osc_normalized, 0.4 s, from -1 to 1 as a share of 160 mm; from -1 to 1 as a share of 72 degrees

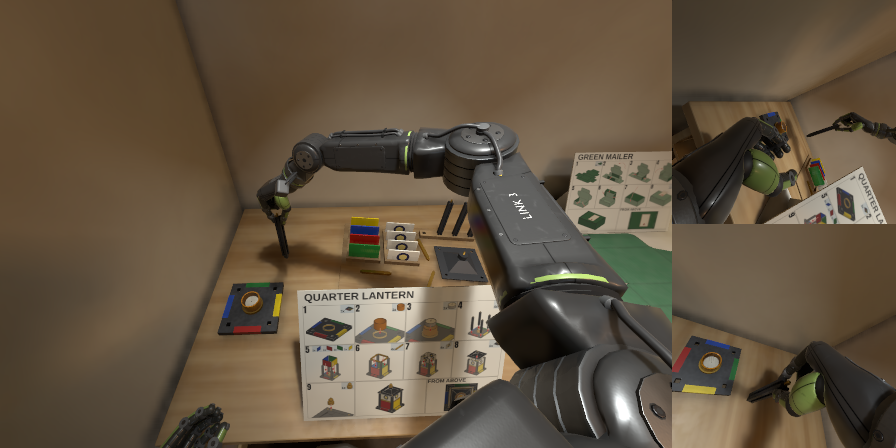R 608 -129 253, 0 0 -100, 73 69 0, 2, tips 15 34 124, 16 57 126, 7 45 63, -10 43 56, -22 42 51. L 273 99 151, 42 -90 8, -88 -39 26, 26, tips 15 -27 124, 21 -67 125, 4 -67 126, -12 -68 122, -27 -70 109. Base. Camera 96 -39 680, 67 -34 -67, -45 -89 0

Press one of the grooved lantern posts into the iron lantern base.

[0.060, 0.568, -0.015, 0.000, -0.001, 0.188, 1.00, 0.000, 0.000, 0.000, 0.000, 0.000, 0.000, 0.000, 0.000, 0.000, 0.000, 0.000, 0.000, 0.000, 0.000, 0.000, 0.001, 0.002, -0.001, 0.000, 0.000, 0.000, 0.47, 0.000, 0.000, 0.000, 0.000, 0.000, 0.000, 0.000, 0.000, 0.000, 0.000, 0.000, 0.000, 0.000, 0.000, 0.000, 0.000, 0.000, 0.000]
